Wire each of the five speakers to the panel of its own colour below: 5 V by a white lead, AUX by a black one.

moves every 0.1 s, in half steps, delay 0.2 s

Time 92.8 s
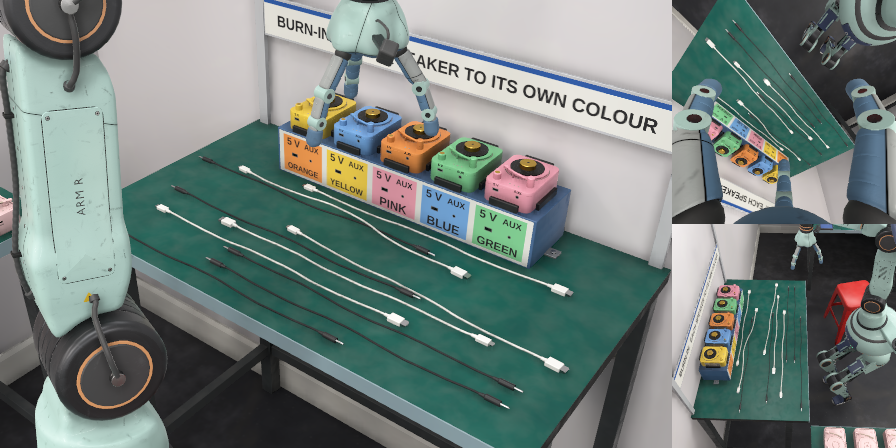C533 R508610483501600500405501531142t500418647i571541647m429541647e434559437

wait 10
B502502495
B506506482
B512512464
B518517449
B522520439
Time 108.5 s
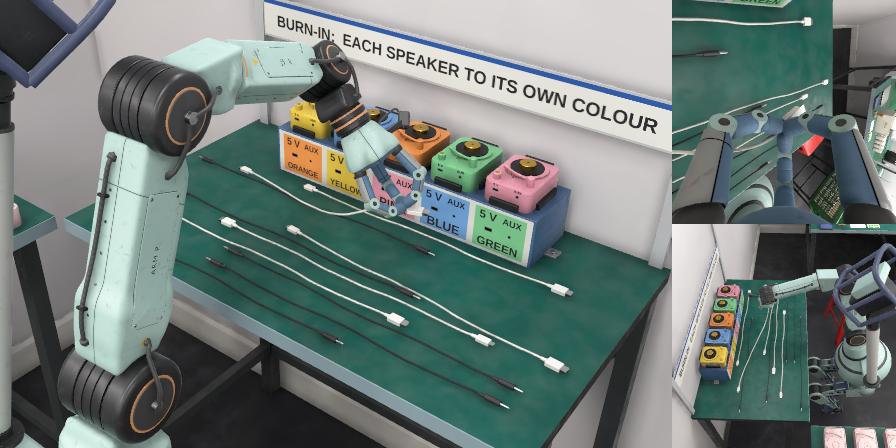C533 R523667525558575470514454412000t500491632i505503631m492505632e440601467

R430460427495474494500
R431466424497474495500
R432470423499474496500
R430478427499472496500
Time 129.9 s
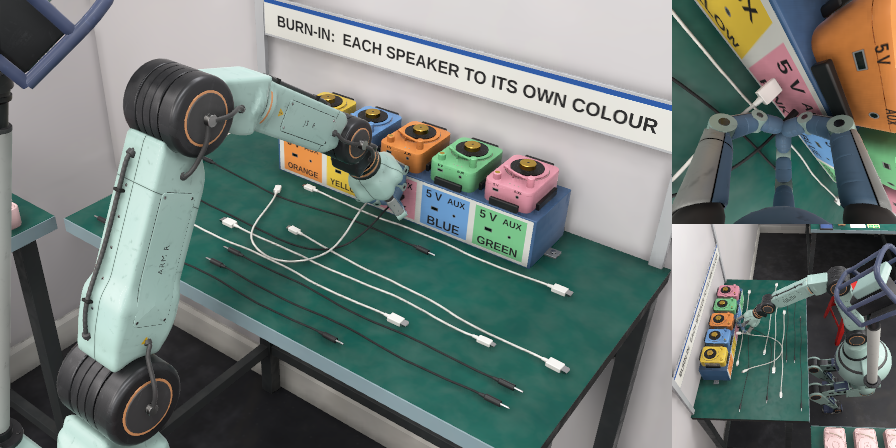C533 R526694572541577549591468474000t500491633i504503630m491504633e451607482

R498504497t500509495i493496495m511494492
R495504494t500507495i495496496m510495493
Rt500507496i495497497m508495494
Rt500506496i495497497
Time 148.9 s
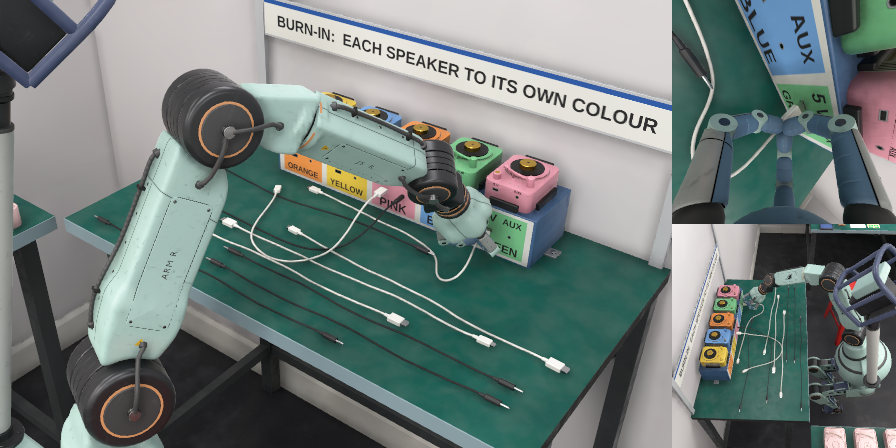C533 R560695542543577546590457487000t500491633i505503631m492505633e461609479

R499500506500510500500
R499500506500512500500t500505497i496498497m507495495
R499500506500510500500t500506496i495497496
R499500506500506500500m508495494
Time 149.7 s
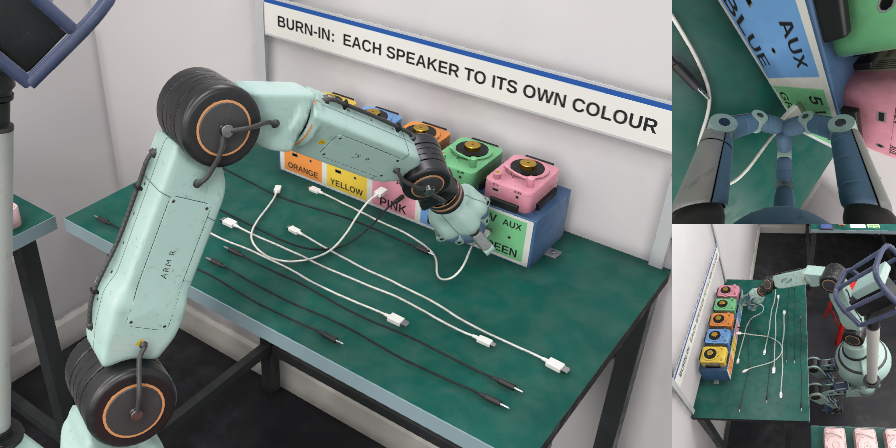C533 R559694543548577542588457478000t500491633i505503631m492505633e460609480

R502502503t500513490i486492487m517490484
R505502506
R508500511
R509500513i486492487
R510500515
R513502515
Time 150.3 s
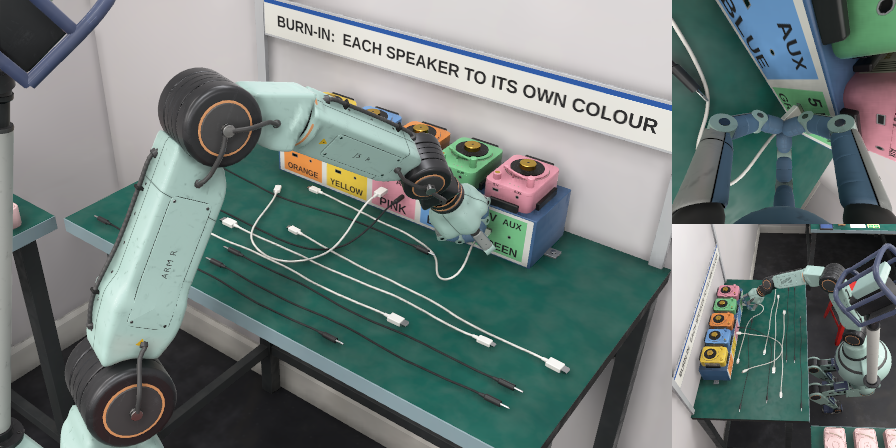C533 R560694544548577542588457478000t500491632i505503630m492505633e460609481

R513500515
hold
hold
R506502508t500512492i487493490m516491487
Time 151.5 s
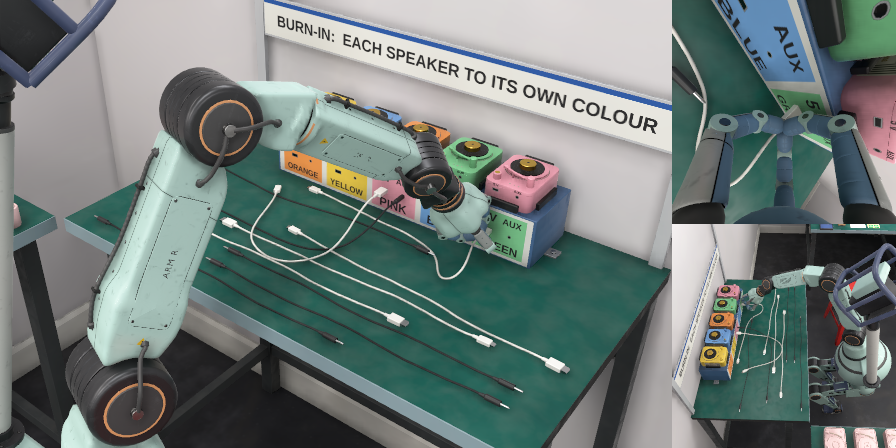C533 R560694544548577542588457478000t500491633i506503631m493505633e460609480

R497500495t500503498i498499499m504497497
R494498492t500498499i503502500m499500498
R491490487t500493500i508504501m494503499
R488480484498500501500t500494500i506504501m495502500
R480466475492500506500t500493500i507504501m493503501
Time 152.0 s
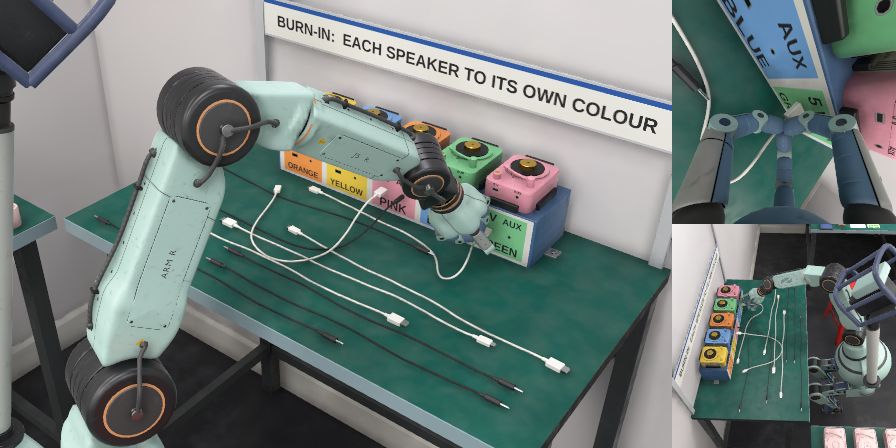C533 R559694542548577542588457478004t500489632i508505631m492505632e459608479

R467460467488498511500m496502501
R450468475488488511500
R437486491490474510500
R430498501493466510500
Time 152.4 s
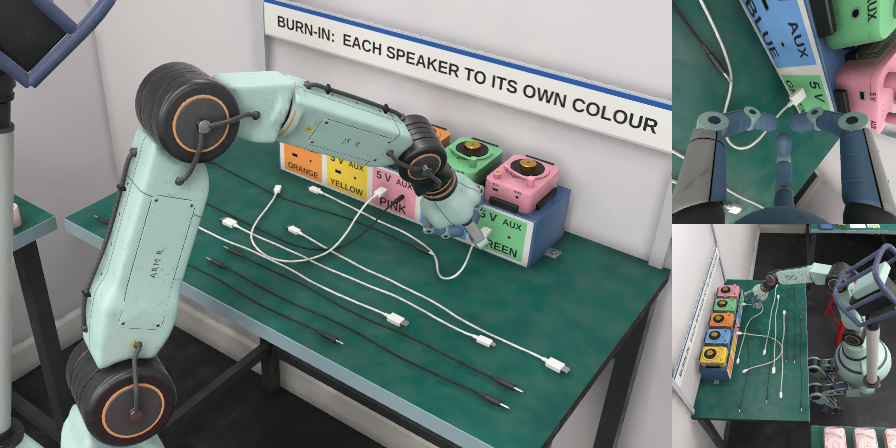C533 R551686537542582538591461484018t500483632i514508632m485508633e452605475

R430502506496464508500
R431502507496464508500
R433504506497464510500
R433504509497464510500
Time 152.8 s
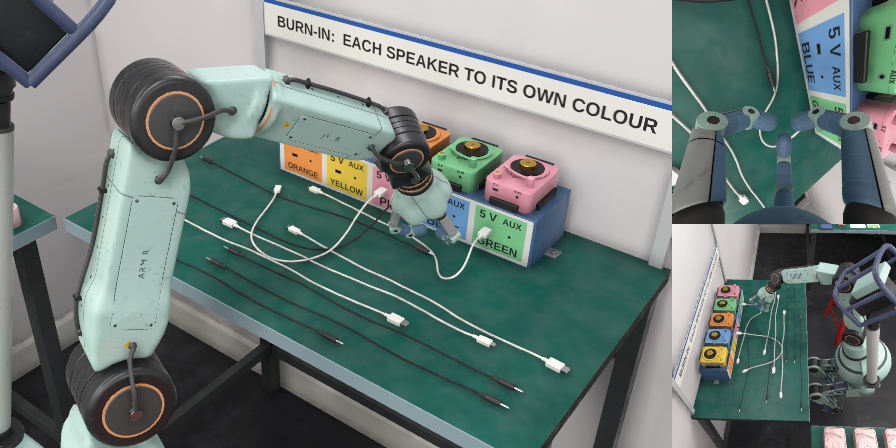C533 R536686538526586543594466510018t500482632i515509632m485508633e446603473

R431504507496464508500
R431502507496464508500
R432502505497464507500
R432502505497464507500
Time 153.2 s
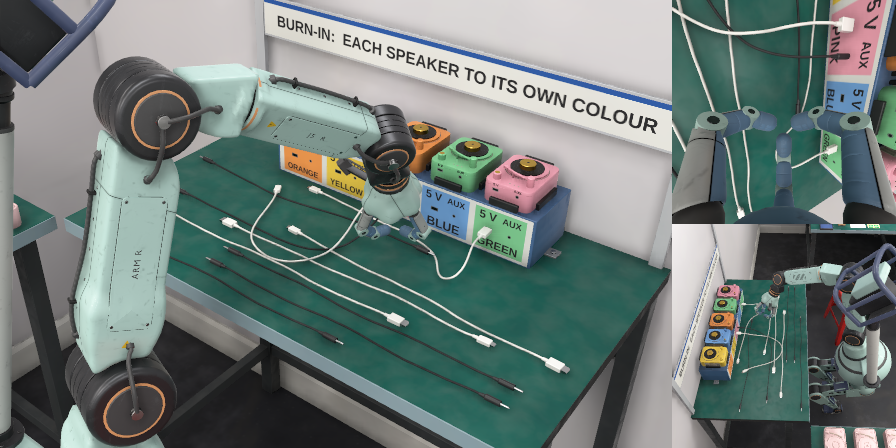C533 R520687539509589545589472536019t500482632i515509632m485508633e443602471

R430502506496464505500
R430504506498464504500
R429504504498462504500
R432502502498464504500
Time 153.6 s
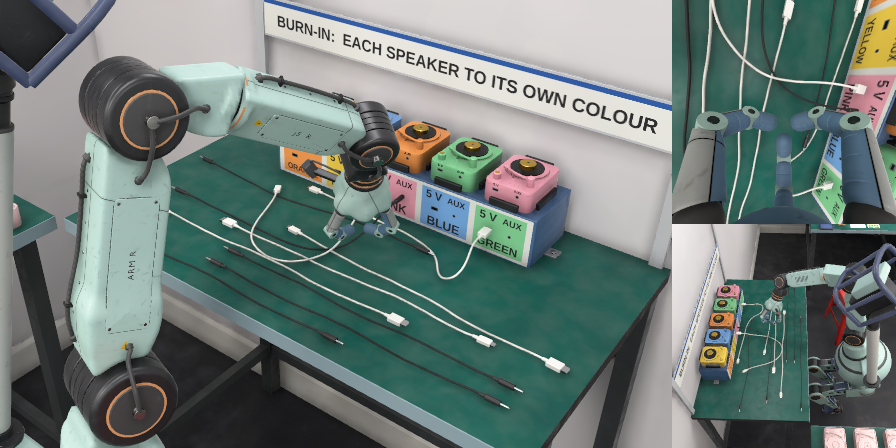C533 R504688541494590544577476560019t500482632i515509632m485508633e439601469

R431502503500462503500
R431502503500462503500
R431502503500464503500
R432502502500464500500
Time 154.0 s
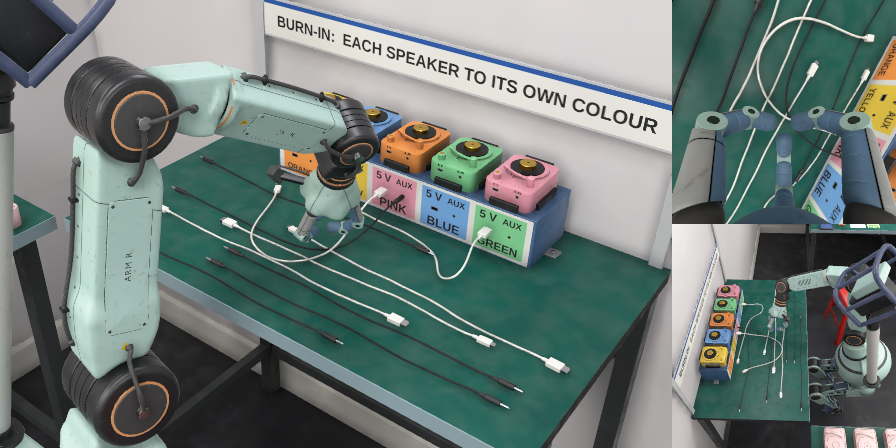C533 R489688541481590539557478579019t500482632i515509632m485508633e437600466

R430500501500464500500
R430500501501464502500
R432506502500464503500
R442526502498468501500
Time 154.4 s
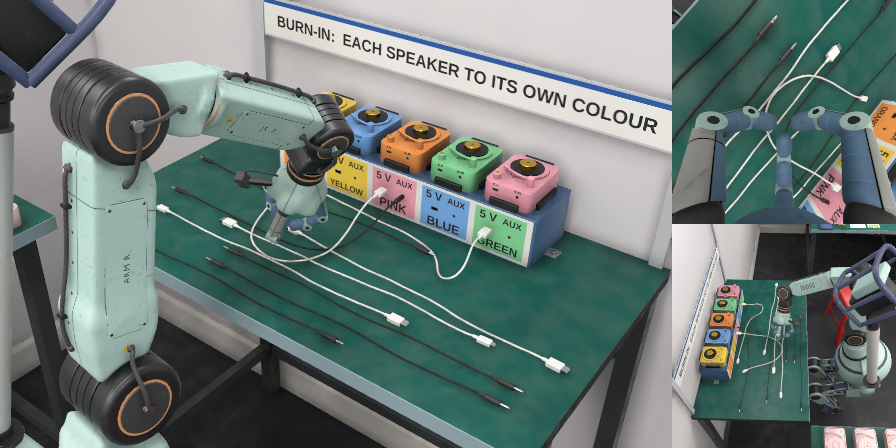C533 R473689542471590533534478591019t500482632i515509632m485508633e435600463

R452546502500474500500
R471548501501486502500
R492540499
R500522500500500500500
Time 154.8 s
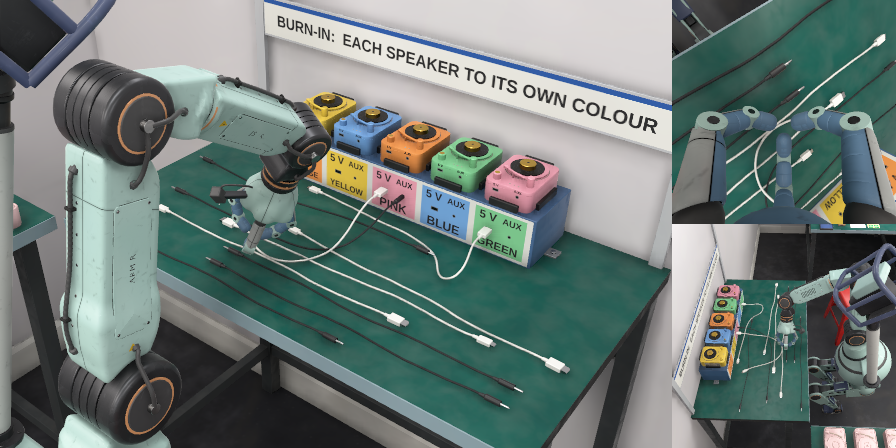C533 R463697542465590526516478596019t500482632i515509632m485508633e437600464

hold
R500500500
hold
R498502501
R489506508
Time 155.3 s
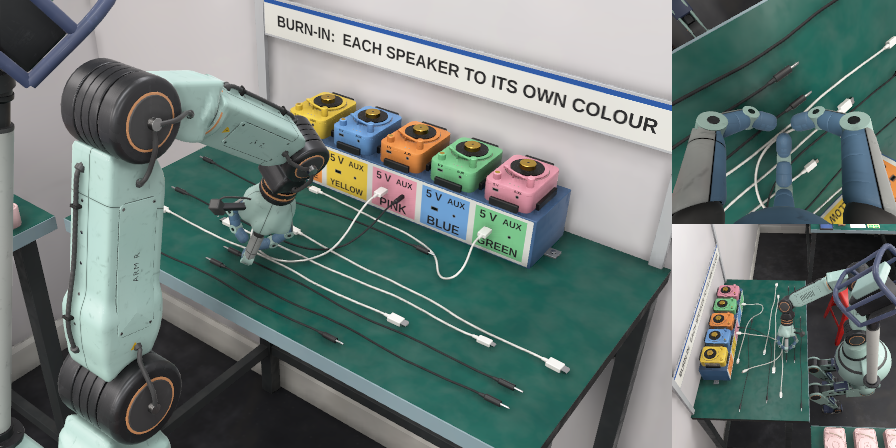C533 R463700542465590526516478596019t500482632i515509632m485508633e438600465

R476510515
R473518517
R478524514
R489522508
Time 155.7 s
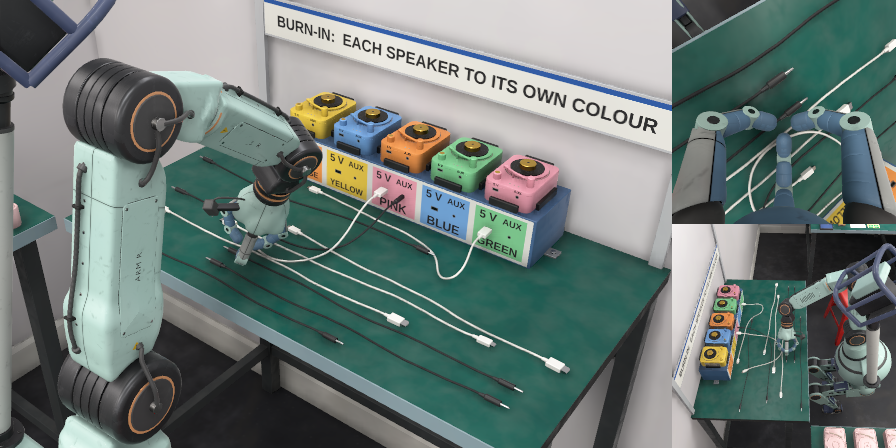C533 R458702545465590526516478596019t500482632i515509632m485508633e439601466

R497518502500502500500
R500510500
hold
Rt500500501
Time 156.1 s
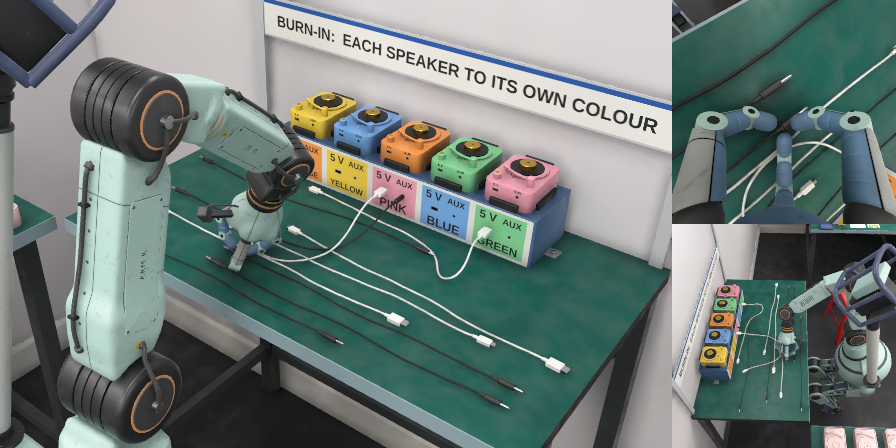C533 R457705546466590527517478596018t500483632i515509632m486509632e440601467

hold
Rt500505501i496498500m503497501
R497504502
Ri496498500
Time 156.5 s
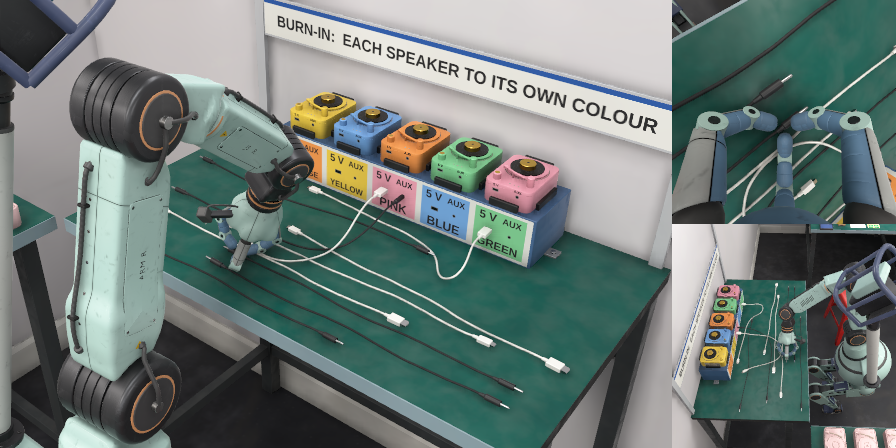C533 R457705546466590527517478596017t500484632i514508632m486509632e440601467

Rm500499500
Rt500502498i497498498m504498497
R494506499t500504497i495497497m507496496
Rt500505497i494496496m509495495
Ri495497497m507495496
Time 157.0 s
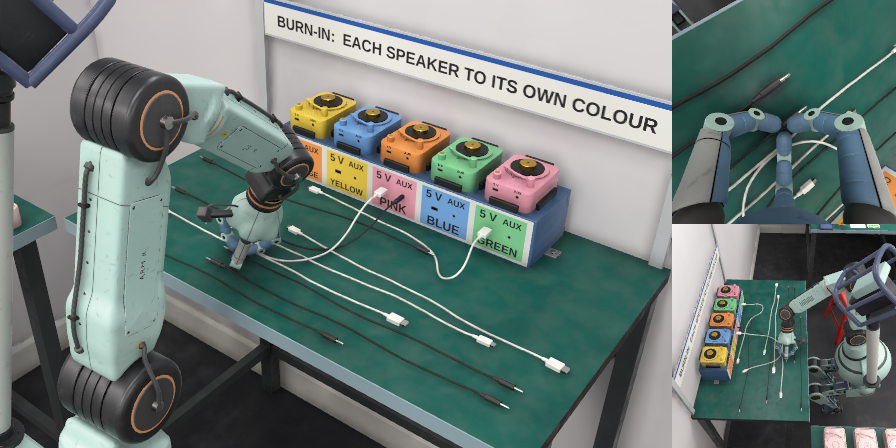C533 R457705546466590527517478596009t500488632i510506632m488507632e440601467

hold
Rt500504498
Ri498499500
R497498500
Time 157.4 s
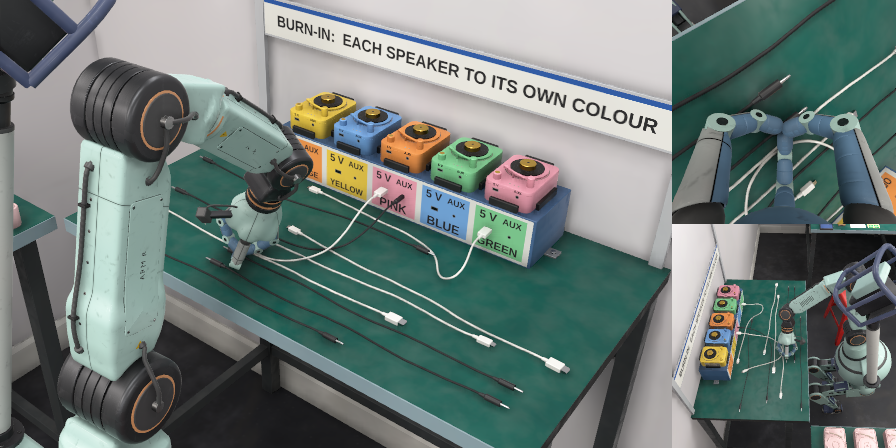C533 R457706546466590527517478596002t500490631i506503628m491507631e440601467

R497490500
R502478499t500504497m506495496
R503468498t500503498i499499500m504496498
R505466497
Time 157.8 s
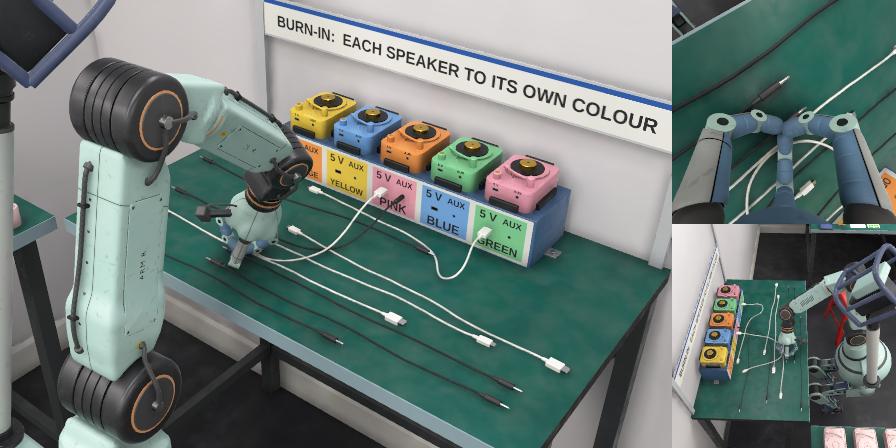C533 R456704546465590527517478596001t500490632i505503629m492506631e439601466

R505468497
R503480498t500503499i499500500m503497498
Rm504497497
hold
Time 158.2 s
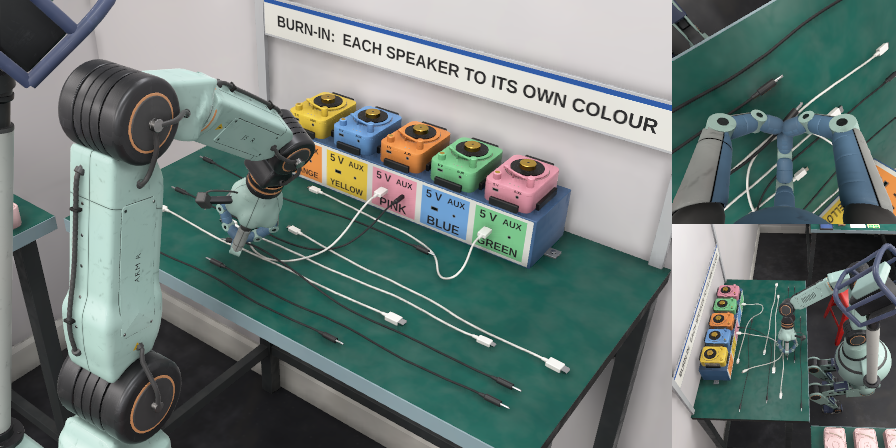C533 R457697545466590527517478596001t500490632i506503629m492506632e437600463

Rt500503498i498499499m504496497
R503498500
R515490504
R535480507
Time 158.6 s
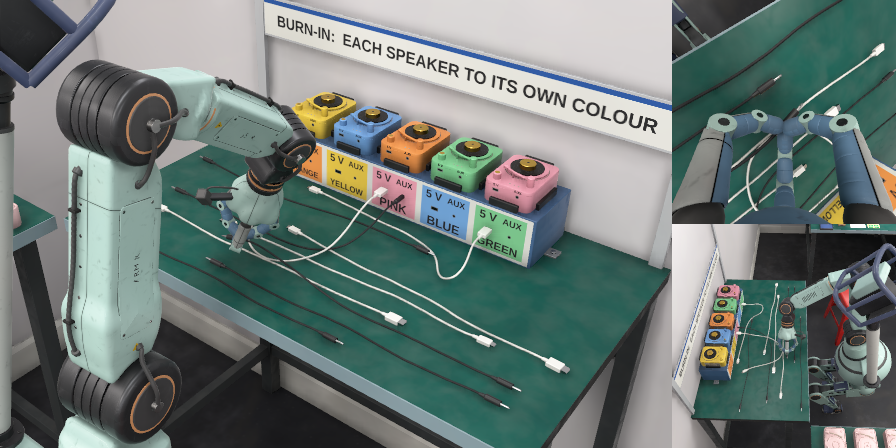C533 R458697545465590527517478596001t500491632i506503630m492506632e437600463

R559468507500502500500
R576462502500508500500
R577466487500520500500t500504498
R572476470500530500500i497498499m505496496
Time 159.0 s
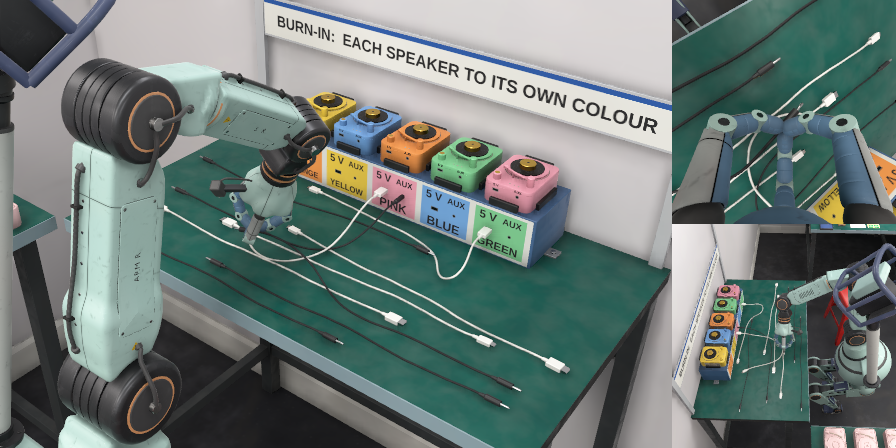C533 R467692546466590527518478596001t500491632i506503630m492506632e439601467

R557490459500534500500t500505497i496498498m506495495
R545500456500536500500i497498498m506495496
R539502455499536498500t500504498i498498499m505496497
R539502455499536498500i498499499
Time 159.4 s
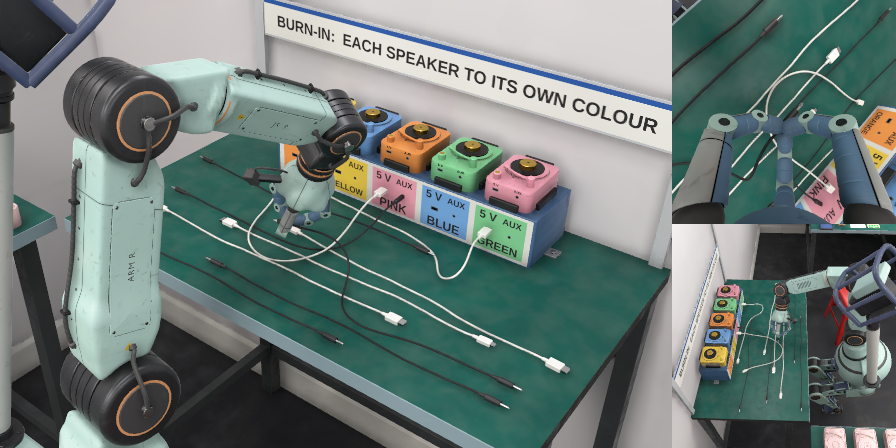C533 R482687539472590534539478589001t500491632i505503630m492506632e436600465

R540502456500536500500
R542502460500536500500m505496496
R549502465500536500500
R552502470500536500500
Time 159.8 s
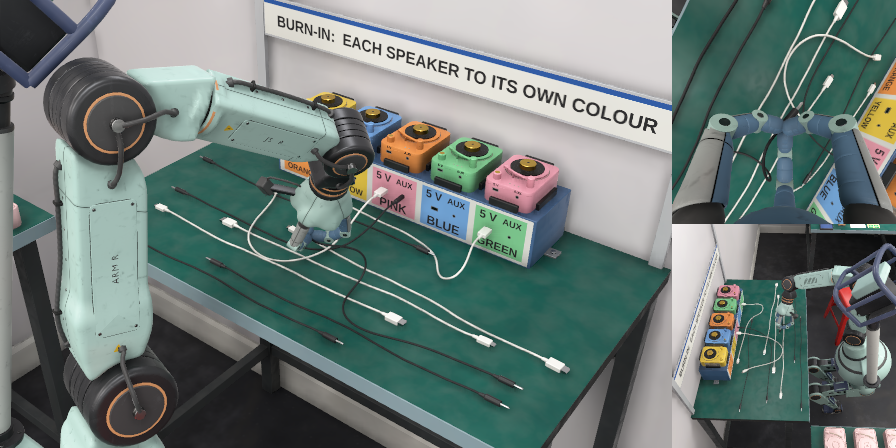C533 R491688529482589541562478575001t500491633i506503631m492506633e431600464

R556502475502536499500
R559502480503534498500
R563500484503534498500
R567500491504536499500
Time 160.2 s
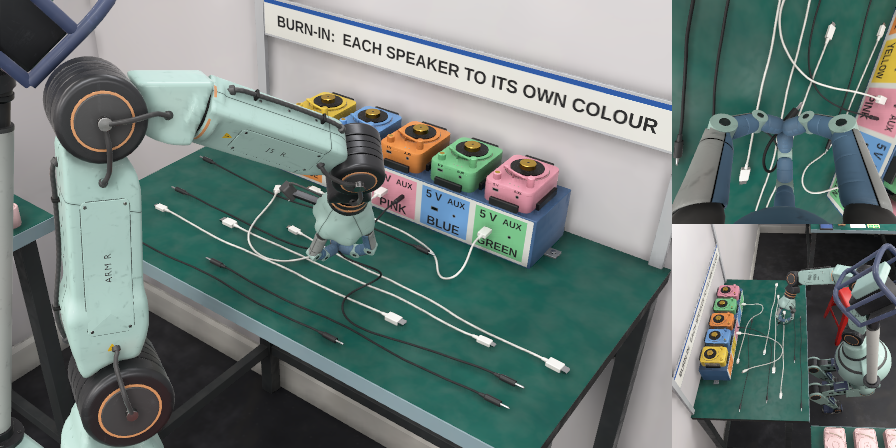C533 R503688523494589546580477556001t500491633i506503631m492506633e431600466

R571500496504536499500
R577500501504536499500t500505497i497498498
R580500504506536498500
R583498509508536497500i496498498m506495495
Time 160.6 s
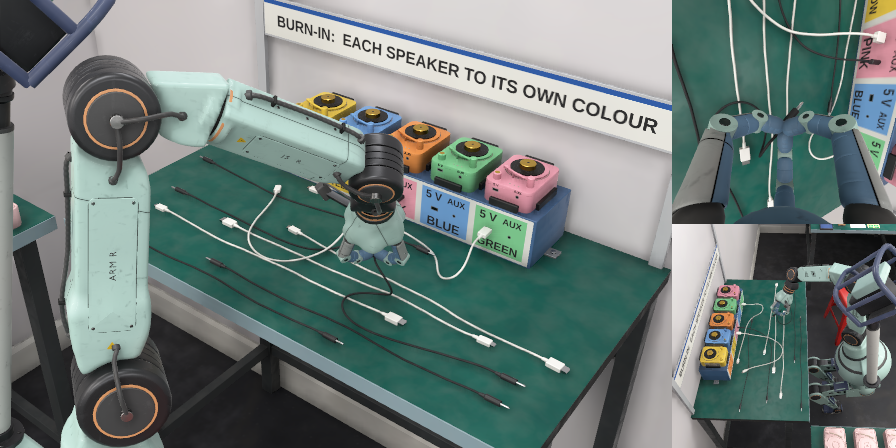C533 R518688521507587548592475532001t500491633i506503631m492506633e437601469

R587498511506536495500t500506496i495497497m507495494
R585498513506536495500m507494494
R587498514508536497500
R585500515508534497500
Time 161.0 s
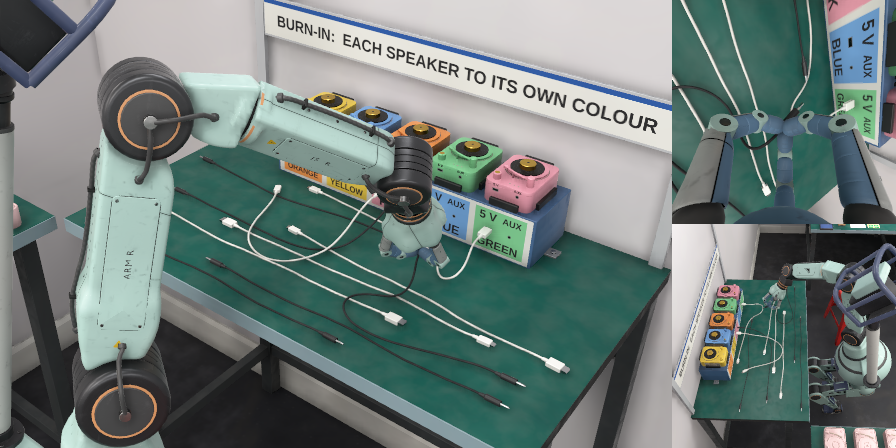C533 R537688523521585549596473505001t500491633i505503631m492506633e447603472

R582506518509534496500
R574516521513528493500
R552528524516516488500
R533538528515508487500
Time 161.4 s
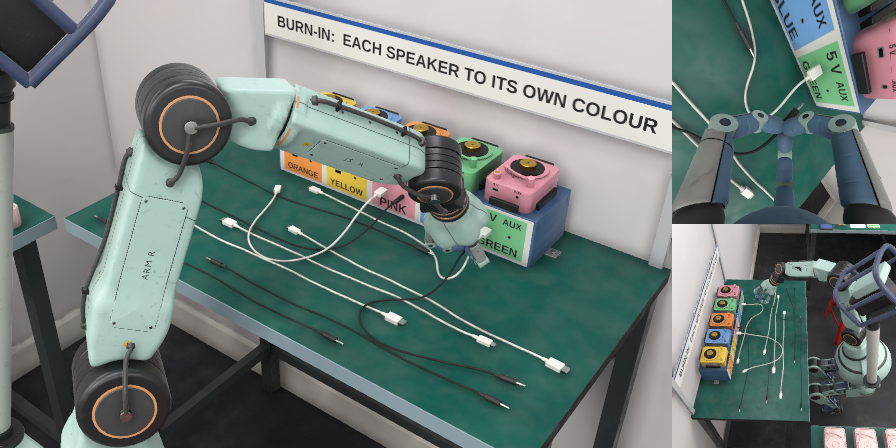C533 R556688526535581547594472479000t500491633i505503631m492506633e457606475

R520532528512502489500
R516520523507500493500
R509508513
hold
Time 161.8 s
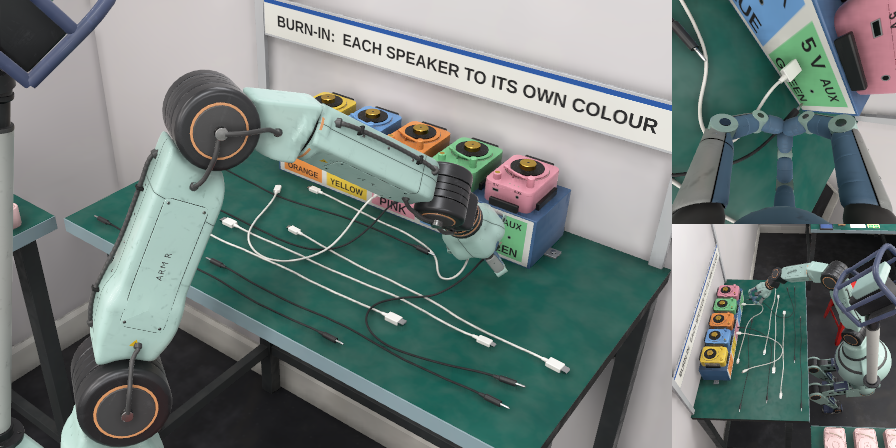C533 R563695532543573553590468471000t500491633i505503631m492506633e462609477

hold
hold
hold
hold
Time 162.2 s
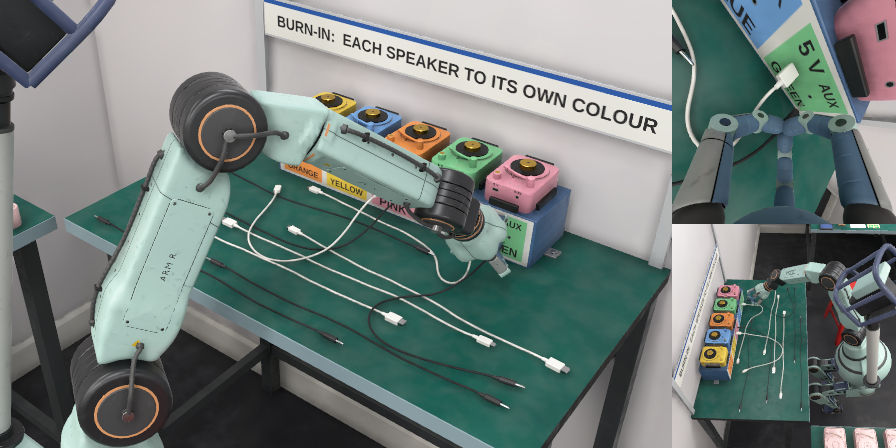C533 R564695533544572553590467471000t500491633i505503631m492506633e463609477

hold
hold
hold
hold
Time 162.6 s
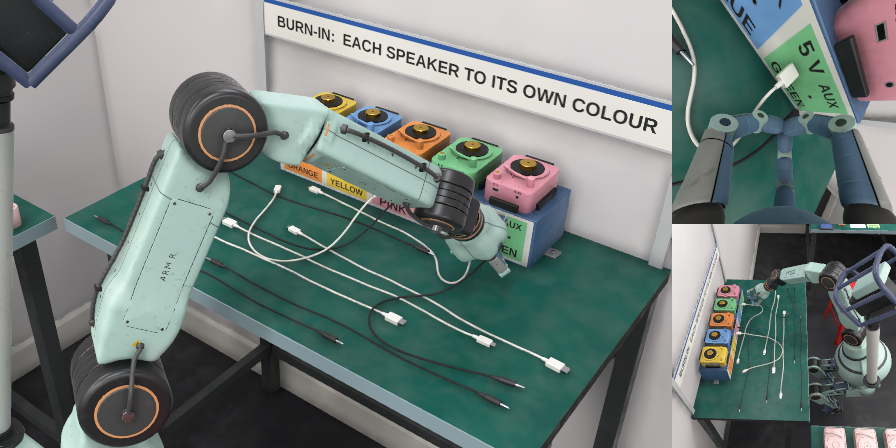C533 R564695533544572553590467471000t500491633i505503631m492506633e463609477

hold
hold
hold
hold
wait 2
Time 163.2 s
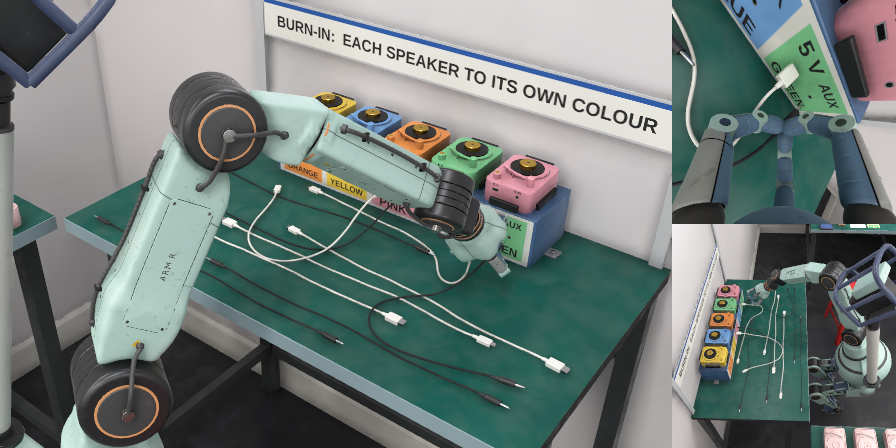C533 R564695533544572553590467471001t500491633i505503631m492506633e463609477

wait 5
Rt500505496i496497497m507495495
hold
hold
hold
Rt500504497i497498498m505496496
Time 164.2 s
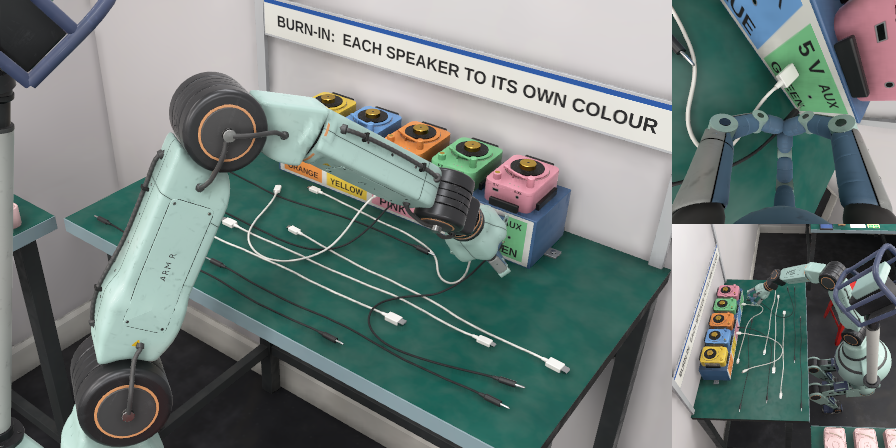C533 R564695533544572553590467471000t500491633i505503631m492506633e463609477

hold
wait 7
R501500502
R503496505
R504492509
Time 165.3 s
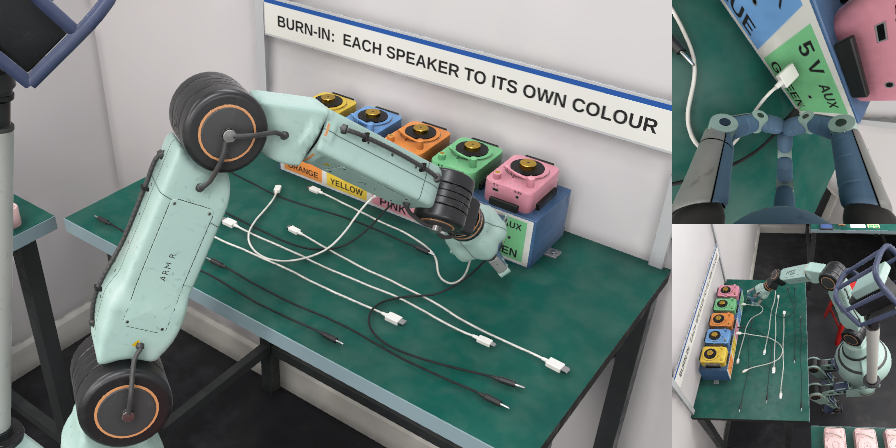C533 R564695533544572553590467471001t500491633i506503631m492506633e463609477

R504494509
R506498508
R506502505
R505502504
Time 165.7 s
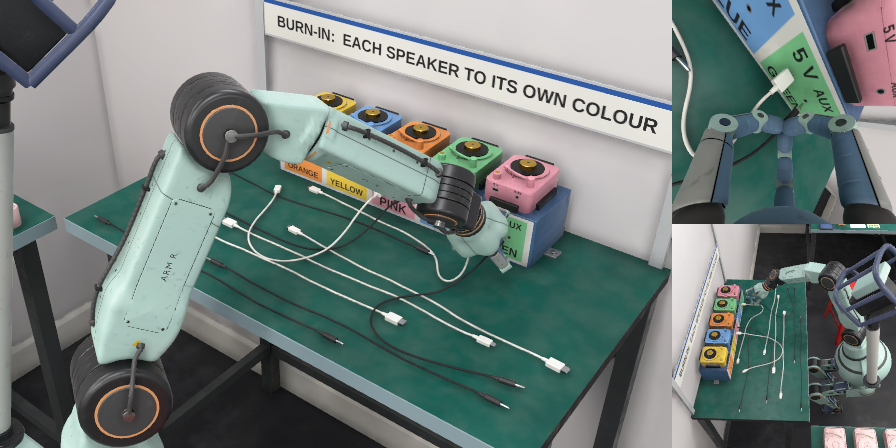C533 R565694535544572553590467471001t500491633i506503631m492506633e463610478

R505502504
R506502505
R505502506
R503500505
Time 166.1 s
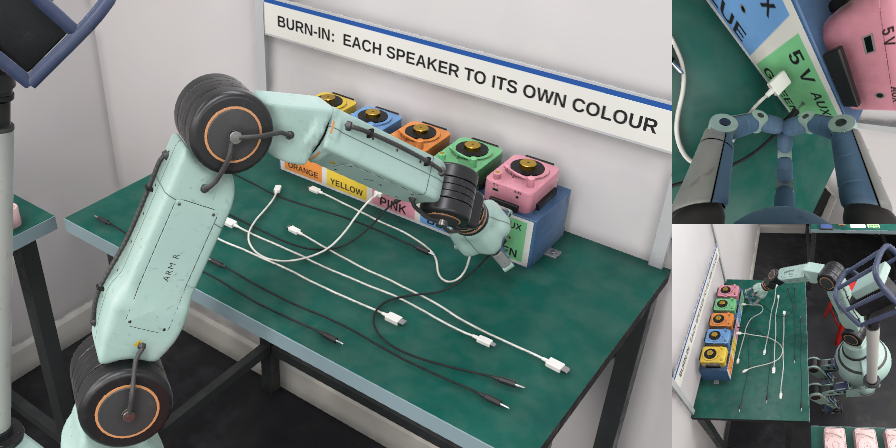C533 R566695536544572553590467471001t500491633i506503631m492506633e465610478

hold
Rt500505497i496498498m506495495
Rt500506496i496497497m507495494
Ri495497497m508495494
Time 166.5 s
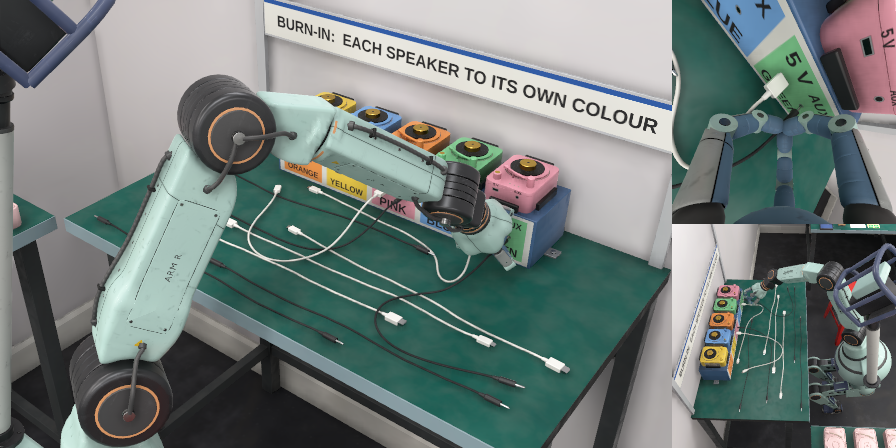C533 R567695537544572553590467471001t500491633i505503631m492506633e465611479

hold
hold
hold
hold
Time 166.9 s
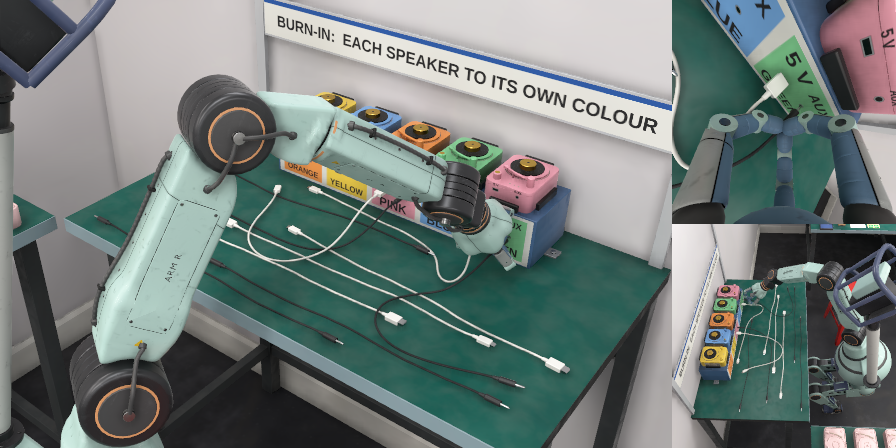C533 R567695537544572553590467471000t500491633i505503631m492506633e465611479

hold
Rt500508495i493496495m509494492
R502500503t500512491i488493490m515491487
R505500506t500514490i486492487m517489484
R507500510
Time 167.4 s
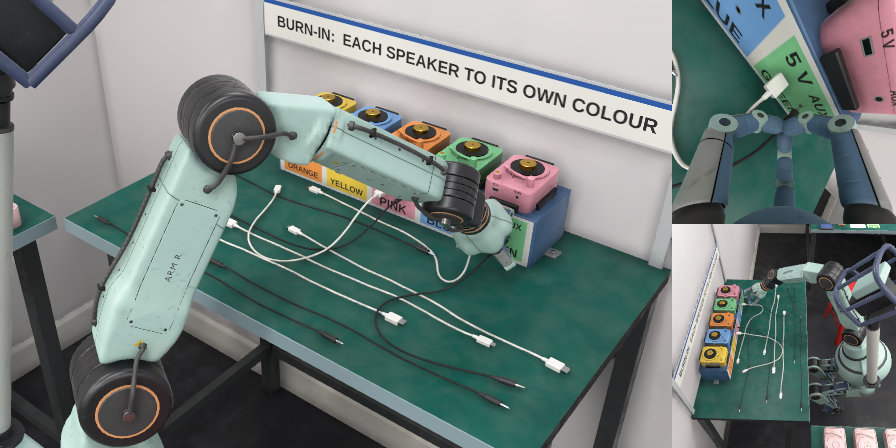C533 R567695537544572553590467471000t500491633i505503631m492506633e465611479

R509500513
R509500513i486491487m518489484
R510500515
R513500518
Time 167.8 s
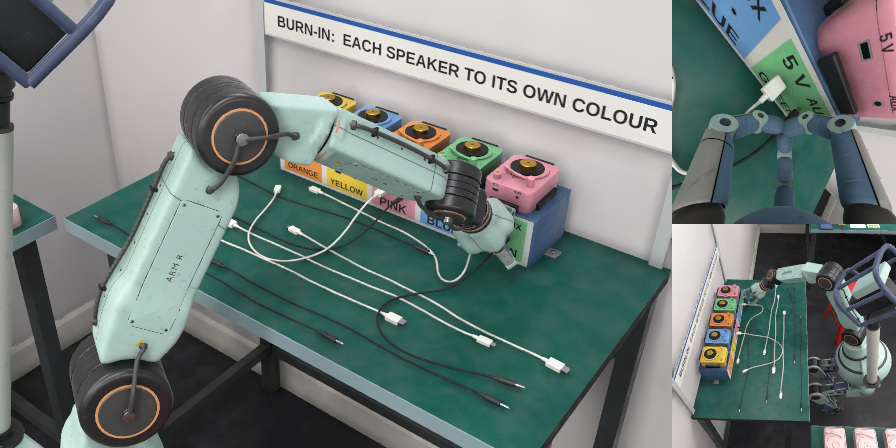C533 R568695538544573553590467471000t500492633i505503631m492505633e466611479

R514502519
R513502518
hold
Rt500514490
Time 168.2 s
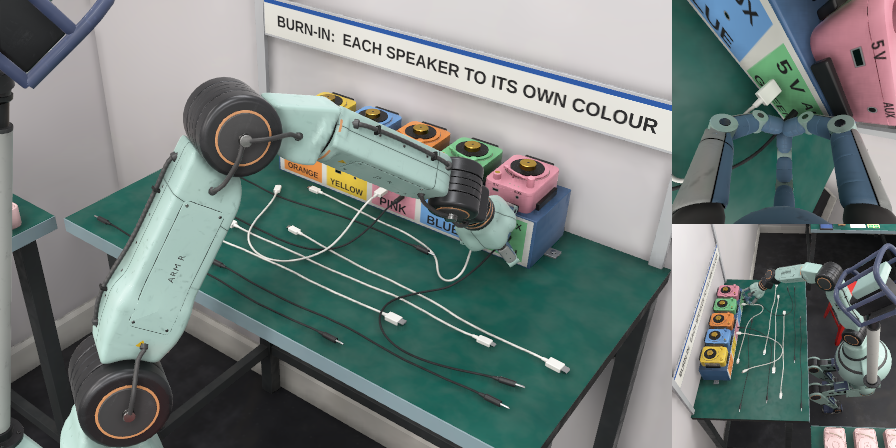C533 R569694539544573553590467471000t500491633i505503630m492505633e467612480

hold
hold
R505504511t500512492i489494491m515491488
R501502504t500510494i492495494m513493491
R497502500t500509495i493496495m511494492
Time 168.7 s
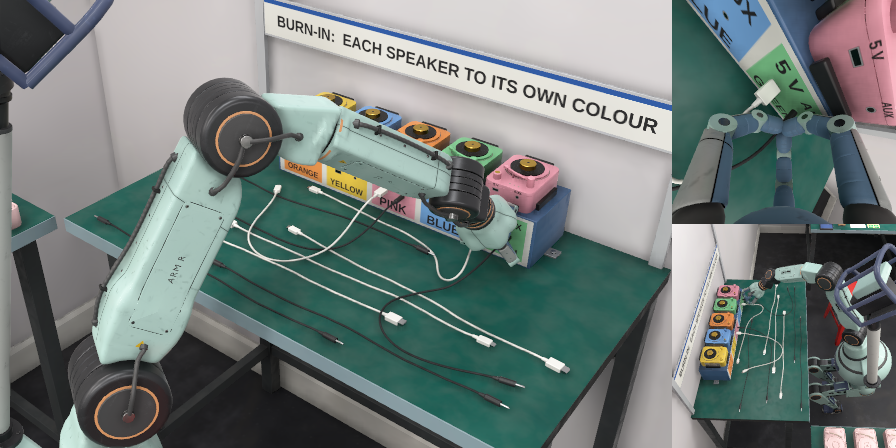C533 R569694539544572553590467471000t500491632i505503630m491505633e467612480

R495502496t500507496i495496496m509494493
Ri495497497m508494494
Rt500505496i496497497m507495494
hold
